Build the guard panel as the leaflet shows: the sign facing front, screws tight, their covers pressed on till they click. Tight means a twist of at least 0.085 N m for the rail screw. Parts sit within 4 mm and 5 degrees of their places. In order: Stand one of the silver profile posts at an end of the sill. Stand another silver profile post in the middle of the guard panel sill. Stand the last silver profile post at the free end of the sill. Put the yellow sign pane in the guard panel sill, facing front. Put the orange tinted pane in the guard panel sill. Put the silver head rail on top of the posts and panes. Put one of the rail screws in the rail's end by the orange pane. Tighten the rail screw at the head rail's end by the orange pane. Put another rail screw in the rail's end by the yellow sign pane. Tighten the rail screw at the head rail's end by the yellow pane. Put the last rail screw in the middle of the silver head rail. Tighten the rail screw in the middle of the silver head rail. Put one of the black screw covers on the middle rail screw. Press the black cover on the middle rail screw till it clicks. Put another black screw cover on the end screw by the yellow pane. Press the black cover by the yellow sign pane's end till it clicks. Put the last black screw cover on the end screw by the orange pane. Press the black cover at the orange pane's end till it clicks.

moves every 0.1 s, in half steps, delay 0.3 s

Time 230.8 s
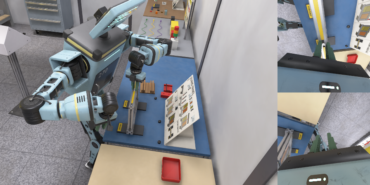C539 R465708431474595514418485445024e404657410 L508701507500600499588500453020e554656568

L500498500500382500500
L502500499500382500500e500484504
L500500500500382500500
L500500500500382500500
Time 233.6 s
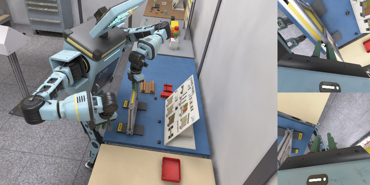C539 R465708431474595514418485445024e404657410 L508701507500600501556500417018e549630570

L500500500502512499500
L500500500502552499500
L500500500500594500500e509522500
L500500500500614500500
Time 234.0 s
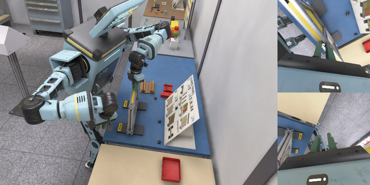C539 R465708431474595514418485445024e404657410 L508701507500600500555500417009e549630571

L500500500500618500500e508524498
L499500498500618500500
L502500499500620500500
L502500499500618500500e507522501
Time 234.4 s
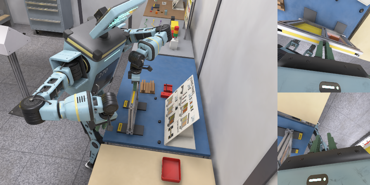C539 R465708431474595514418485445024e404657410 L508701507501600500490500401008e551634570

L500500500500618500500
L500500500499620498500
L500500500499620498500e504518500
L500500500501620497500
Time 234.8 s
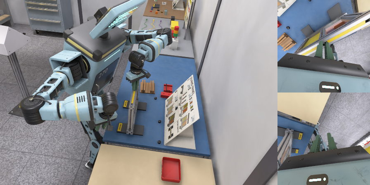C539 R465708431474595514418486445024e404657410 L508701507500600500416500445008e552639570

L500500500502618499500
L500500500502618499500e503518496
L500500500500618500500
L500500500500618500500e502512499
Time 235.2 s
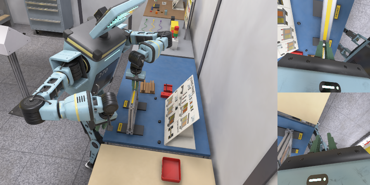C539 R465708431474595514418486445024e404657410 L508701507500600499405500532008e553644570

L500500500500614500500
L500500500500586500500
L500500500500556500500
L500500500500542500500
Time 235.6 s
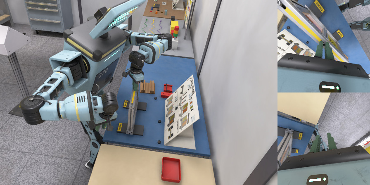C539 R465708431474595514418485445024e404657410 L508701507500600500464500593008e554648570

L500500500500538500500
L500500500499538498500e500500500
L500500500499542498500
L500500500500568500500
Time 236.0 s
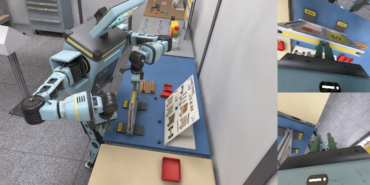C539 R465708431474595514418485445024e404657410 L508701507499600500507500600008e554650569

L502500499500596500500e499508498
L502500499500584500500
L500500500500558500500
L500500500500542500500
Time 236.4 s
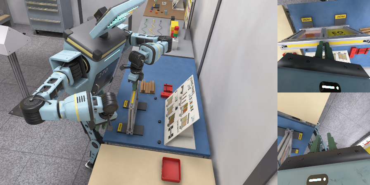C539 R465708431474595514418485445024e404657410 L508701507499600500549501587008e554651569

L500500500502538499500
L500500500502538499500
L500500500500540500500
L500500500500566500500
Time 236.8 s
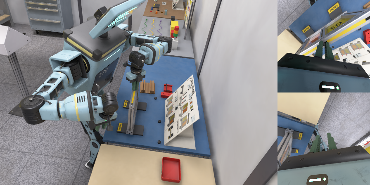C539 R465708431474595514418485445024e404657410 L508701507499600500582501558008e554653569

L502500499499598498500e499504498
L502500499500614500500
L500500500500614500500
L500500500500578500500
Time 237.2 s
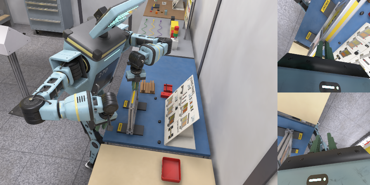C539 R465708431474595514418485445024e404657410 L508701507500600501598500518008e554654569

L500500500500532500500
hold
hold
L500500500500498500514
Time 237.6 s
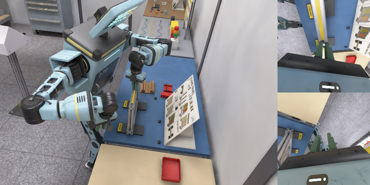C539 R465708431474595514418485445024e404657410 L508701507500600500588500453008e554656568

L500500500500490500509
L500498500500452500500e500488500
L499498498500410500500
L499500498500392500500
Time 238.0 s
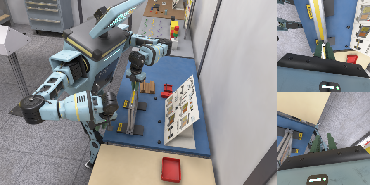C539 R465708431474595514418485445024e404657410 L508701507500600500588500453020e554656568

L500500500499388498500
L500500500499388498500e499484503
L500500500500388500500
L500500500500388500500
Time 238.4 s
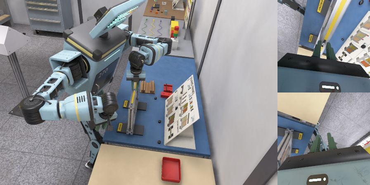C539 R465708431474595514418485445024e404657410 L508701507500600500599500516017e554654568

L500500500500386500500e501486502
L500500500500388500500
L500500500500388500500
L500498500500388500500e496482502
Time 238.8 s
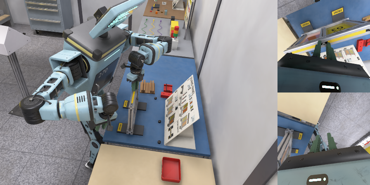C539 R465708431474595514418485445024e404657410 L508701507500600500553500585017e554652569

L500500500500388500500
L500500500500388500500
L500502500500388500500
L500498500500388500500e496478502
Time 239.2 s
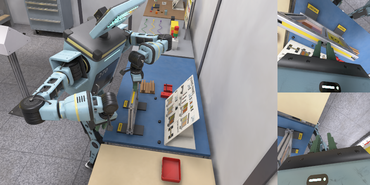C539 R465707431474595514418486445024e404657410 L508701507500600500472500596017e554649569

L500500500500388500500
L500500500500388500500
L500500500498388501500
L500500500500388500500e497478504
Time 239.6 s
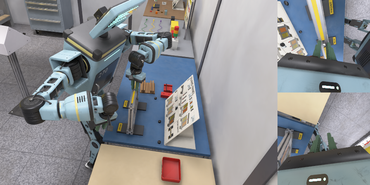C539 R465708431474595514418485445024e404657410 L508701507500600501410500544017e553645569

L500500500500388500500
L500498500500388500500
L500498500500394500500
L500500500500434500500e496486502
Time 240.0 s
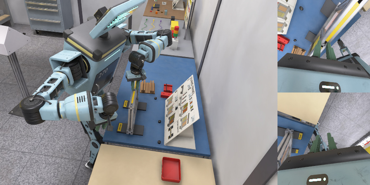C539 R465708431474595514418485445024e404657410 L508701507500600500408500462017e553641570

hold
hold
hold
L500500500500502500482
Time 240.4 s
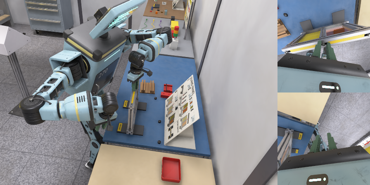C539 R465708431474595514418486445024e404657410 L508701507500600500446500416017e552638570

L500500500500510500500
L500500500500548500500
L500500500500588500500e504516500
L500500500500606500500
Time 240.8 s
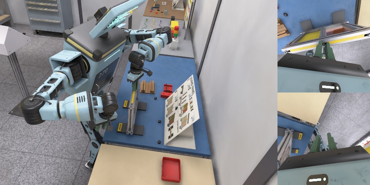C539 R465708431474595514418485445024e404657410 L508701507500600500445500416009e552637570

L500500500500608500500
L500500500500610500500e504518498
L500500500500604500500
L500500500500578500500
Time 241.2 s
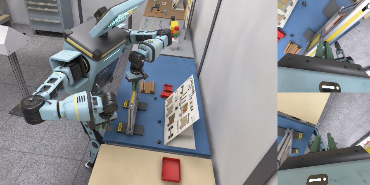C539 R465708431474595514418486445024e404657410 L508701507500600500406500466008e552641570

L500500500500552500500
L500500500500540500500
L500500500500536500500
L500500500502536499500
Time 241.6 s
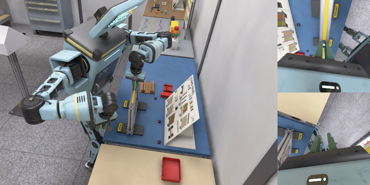C539 R465708431474595514418485445024e404657410 L508701507499600500405499531008e553645570

L500500500502536499500e499498498
L500500500500536500500
L502500499500536500500
L502500499500536500500
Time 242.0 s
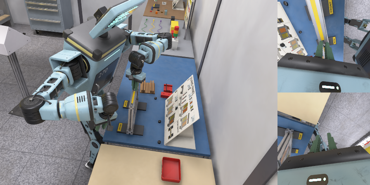C539 R465708431474595514418485445024e404657410 L508701507500600501417499556008e553646569

L500500500500536500500
L500500500499536498500
L500500500500536500500
L500500500500536500500
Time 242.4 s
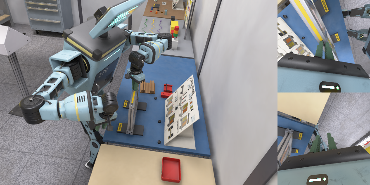C539 R465708431474595514418485445024e404657410 L508701507500600501436499577008e553647569

L500500500500536500500
L500500500500536500500e500498500
L502500499500536500500
L500500500500496500500
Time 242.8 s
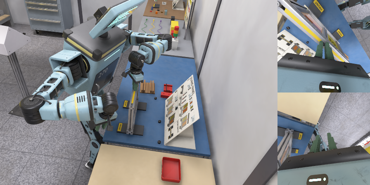C539 R465708431474595514418485445024e404657410 L508701507500600501459499591008e554648569

hold
hold
hold
hold
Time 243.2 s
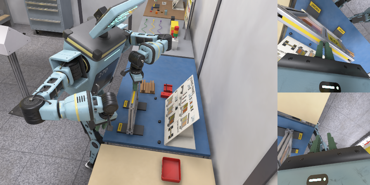C539 R465708431474595514418485445024e404657410 L508701507500600501468499595008e554648569

L500500500500526500500
L500500500500552500500
L500500500500562500500
L500500500501562502500
L500500500501562502500
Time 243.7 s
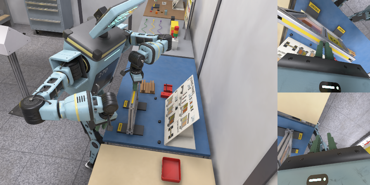C539 R465708431474595514418485445024e404657410 L508701507500600501480499598008e554649569

L500500500500562500500
L499500498500562500500e500502500
L499500498500562500500
L501502497498562501500
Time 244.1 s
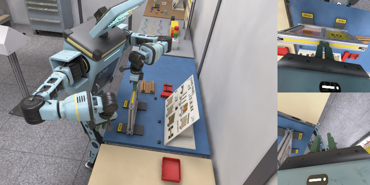C539 R465708431474595514418485445024e404657410 L508701507500600501526499597008e554651569

L501502497498562501500
L501502497500562500500
L499502498500564500500
L499502498501564502500
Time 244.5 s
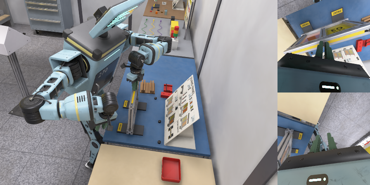C539 R465708431474595514418485445024e404657410 L508701507500600501566499575008e554652568

L500502500501562502500e500502500
L500502500500562500500
L500502500500562500500
L500502500501562502500
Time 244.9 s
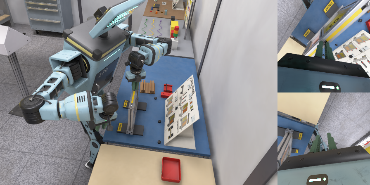C539 R465708431474595514418485445024e404657410 L508701507500600501593499537009e554654568

L500502500501562502500
L501502502500562500500
L501502502500558500500
L500502500500536500500
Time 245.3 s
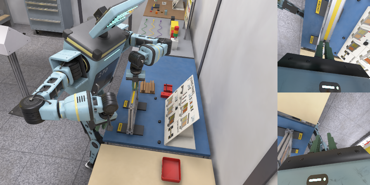C539 R465708431474595514418486445024e404657410 L508701507500600501600500491008e554655568

L500502500500514500500
Le501494502
hold
hold
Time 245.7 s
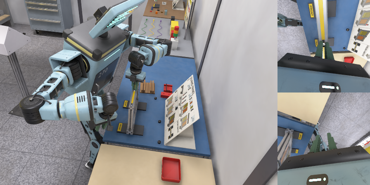C539 R465708431474595514418485445024e404657410 L508701507500600501592500460008e554656568

L500500500
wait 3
L500500500500500500516
hold
hold
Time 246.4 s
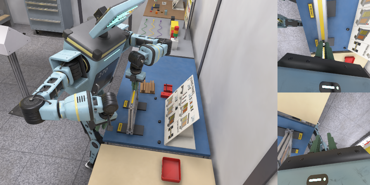C539 R465708431474595514418485445024e404657410 L508701507500600501591500459008e554656568

hold
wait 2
L500494500
L503486501500500500505
L505474506500498500500
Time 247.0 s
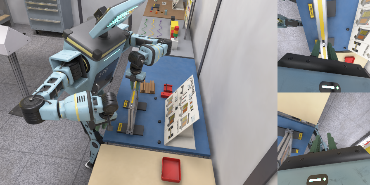C539 R465708431474595514418486445024e404657410 L508701507500600501591500459024e554656568

L513468516500492500506
L528470537500484500500
L546476557500478500509
L562486576500470500500
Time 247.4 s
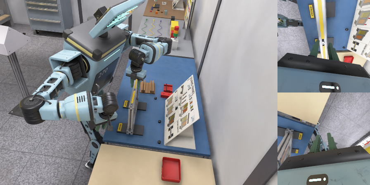C539 R465708431474595514418486445024e404657410 L509697508500600501592500460035e554654568

L574494590500462500500e527498617
L578502597500458500500
L575508596500458500500
L568530586500458500500
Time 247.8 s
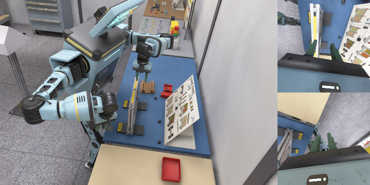C539 R465708431474595514418486445024e404657410 L520693521500600501598500479044e559652582

L559550573500458500505
L548578556502458499500
L537600544502458499500e488546563
L530614536500460500497e486550555
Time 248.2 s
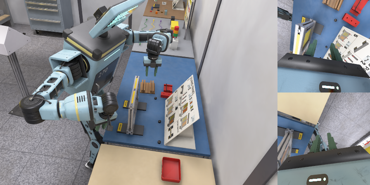C539 R465708431474595514418486445024e404657410 L535697541500600500599500511044e561655610

L528620533500458500500e484552547
L527624534500458500500
L526618532499460498500
L524608528499464498500
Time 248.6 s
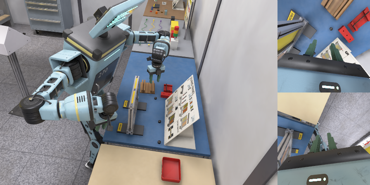C539 R465708431474595514418486445024e404657410 L543719550499600500591500541046e559666625

L520590526499468498500
L514562518500478500500
L507536510500488500500
L505518504499494498500
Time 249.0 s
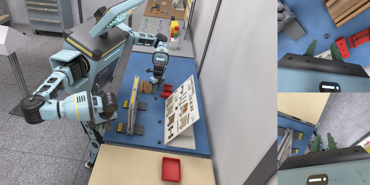C539 R465708431474595514418486445024e404657410 L548743557500600500576500565046e555677633

L504510503
L500504500500498500500
L500502500
L500500500
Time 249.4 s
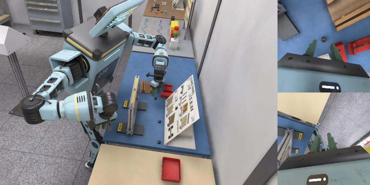C539 R465708431474595514418486445024e404657410 L550751559500600500569500572046e553681635

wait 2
L499510498
L501522497
L502536499
L502542499
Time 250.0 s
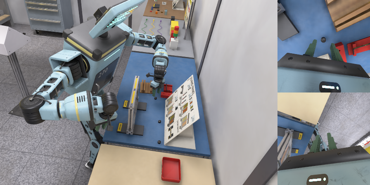C539 R465708431474595514418485445024e404657410 L550751559500600500569500572046e553681635

L499536498
L500522500
L500512500
L500504500
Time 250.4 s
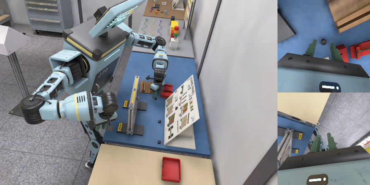C539 R465708431474595514418485445024e404657410 L550758559500600500569500572046e552684634

hold
L500498500500500500460
L500500500500500500460
L500500500500500500460
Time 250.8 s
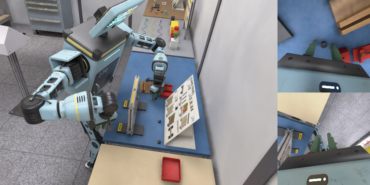C539 R465708431474595514418485445024e404657410 L550761559500600500569500572046e552686633

L500500500500500500470
hold
hold
hold
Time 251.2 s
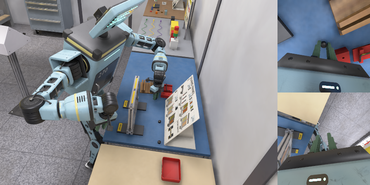C539 R465708431474595514418485445024e404657410 L550761559500600500569500572019e552686633

hold
L500492500
L500484500
L499468498
L495452496e509474500
L493430490500502500500
L487412484
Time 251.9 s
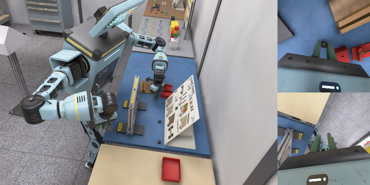C539 R465708431474595514418485445024e404657410 L550759559500600500569500572019e552685634

L482396478501504502500
L476388472501504502500
L475384470500504500500
L475382470500504500500
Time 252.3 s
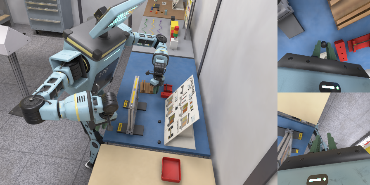C539 R465708431474595514418485445024e404657410 L548742556500600499570500572019e554679633

L475382470503506501500e519442454
L474384468503506501500e517438450
L468396460500504500500e513444443
L462412452500504500500e511452431
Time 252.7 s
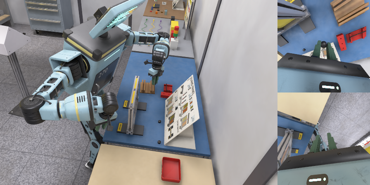C539 R465708431474595514418485445024e404657410 L543717550500600499572500569019e558669627

L450436438501504502500e509460414
L440460425501504502500e503468399
L432480414500504500500
L425494408498504501500
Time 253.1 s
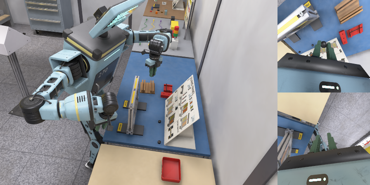C539 R465708431474595514418485445024e404657410 L535695541500600500575500567019e561657614

L425502408498504501500
L430506413497504499500
L443512430499504498500
L458514450e477496440
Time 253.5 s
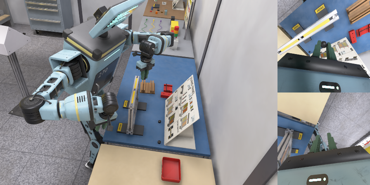C539 R465708431474595514418485445024e404657410 L520692522500600501577500564019e560652590

L478512471498502501500
L492510489
L498506496
L499504498
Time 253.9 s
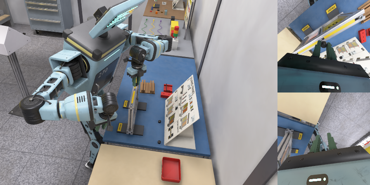C539 R465708431474595514418485445024e404657410 L509694508501600501578499562019e554651570

L499502498
hold
hold
hold
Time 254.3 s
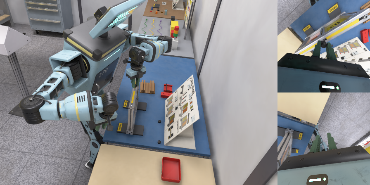C539 R465708431474595514418485445024e404657410 L508695507500600500578500562019e554651569

hold
L500506500
L498510501
L498514501
L500514500
L500516500
L500514500
